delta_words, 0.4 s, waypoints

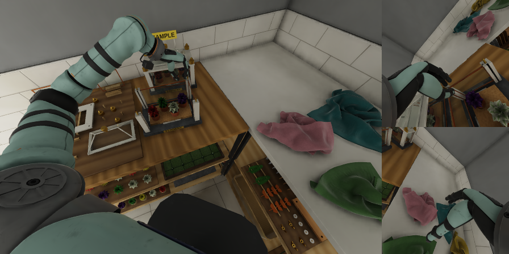R 400 206 145, 0 100 0, 14 0 99, 81, tips 13 -10 103, 18 89 104, 3 90 105. L -58 314 443, 9 99 4, -90 10 -42, 14, tips 13 -26 104, 20 -53 106, 5 -52 105. Base. Head 20 47. Camera 493, -5 83 55, 100 6 0

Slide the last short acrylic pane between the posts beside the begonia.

R left 1 tipaway 0t500500500i500500500 L left 121 up 7 away 47 tipnear 2 ccw 25 tipleft 2 open 1t500500500i500500500m500500500 B500500500 E499500
